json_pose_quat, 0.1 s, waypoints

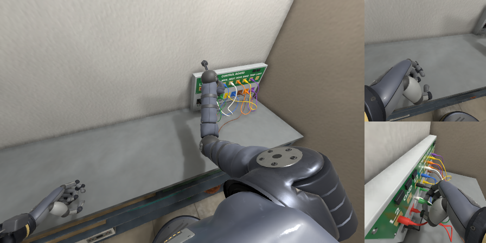R 568 -585 176, 48 -15 -86, -29 -96 0, 2, tips 17 35 107, 19 56 109, 6 46 60, -11 44 54, -23 43 49. L 412 182 90, -10 -56 -82, -98 18 0, 13, tips 17 -27 107, 17 -67 107, 7 -44 74, -10 -40 66, -22 -39 60. Base. Head -34 46. Camera 117 -46 605, 57 -39 -72, -56 -83 0
{"right": {"position": [0.568, -0.585, 0.176], "rotation": [0.039, 0.954, -0.143, 0.259], "gripper": 0.002, "thumb": [0.017, 0.035, 0.107], "index": [0.019, 0.056, 0.109], "middle": [0.006, 0.046, 0.060], "ring": [-0.011, 0.044, 0.054], "little": [-0.023, 0.043, 0.049]}, "left": {"position": [0.412, 0.182, 0.090], "rotation": [0.231, 0.612, -0.732, 0.193], "gripper": 0.013, "thumb": [0.017, -0.027, 0.107], "index": [0.017, -0.067, 0.107], "middle": [0.007, -0.044, 0.074], "ring": [-0.010, -0.040, 0.066], "little": [-0.022, -0.039, 0.060]}, "base": [0.000, 0.000, 0.000], "head": [-0.599, 0.801]}

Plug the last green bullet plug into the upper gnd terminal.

{"right": {"position": [0.569, -0.585, 0.176], "gripper": 0.000, "thumb": [0.019, 0.049, 0.098], "index": [0.021, 0.040, 0.098], "middle": [0.006, 0.045, 0.061], "ring": [-0.011, 0.044, 0.055], "little": [-0.022, 0.042, 0.051]}, "left": {"position": [0.413, 0.182, 0.090], "rotation": [0.231, 0.611, -0.732, 0.193], "thumb": [0.017, -0.027, 0.108], "index": [0.018, -0.067, 0.107], "little": [-0.021, -0.039, 0.059]}, "head": [-0.596, 0.801]}
